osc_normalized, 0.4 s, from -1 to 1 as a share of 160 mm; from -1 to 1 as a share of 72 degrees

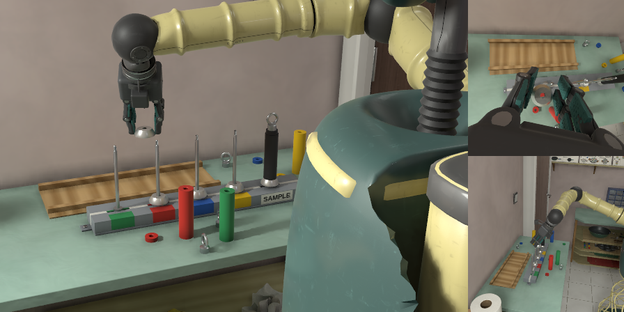R 764 145 233, 49 -18 -85, -34 -94 1, 40. Base. Camera -543 506 709, 85 -37 -38, -39 -92 2

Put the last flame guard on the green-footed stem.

[0.138, 0.332, -0.021, 0.000, 0.000, 0.000, 0.36, 0.000, 0.000, 0.000]
